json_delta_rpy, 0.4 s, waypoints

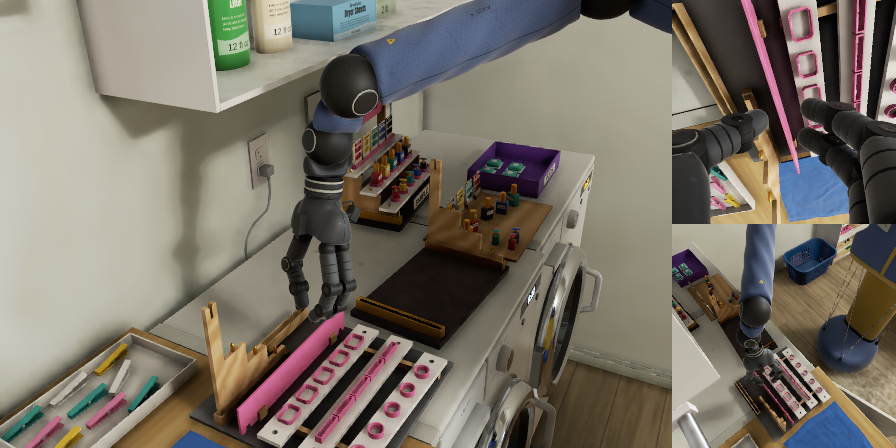R 935 114 133, 0 25 -97, -96 27 7, 28, tips 0 -26 176, 15 24 178, -15 25 178. Camera 431 815 720, 48 -75 -46, -85 -53 -4

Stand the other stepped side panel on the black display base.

{"arm": {"position": {"x": 53.5, "y": 101.0, "z": -20.1}, "rotation": {"roll": 0.7, "pitch": -1.2, "yaw": 17.4}, "thumb": {"thumb_x": 0.0, "thumb_y": 0.2, "thumb_z": 0.3}, "index": {"index_x": 0.0, "index_y": 0.1, "index_z": -0.1}, "middle": {"middle_x": 0.0, "middle_y": -0.5, "middle_z": 0.4}}}
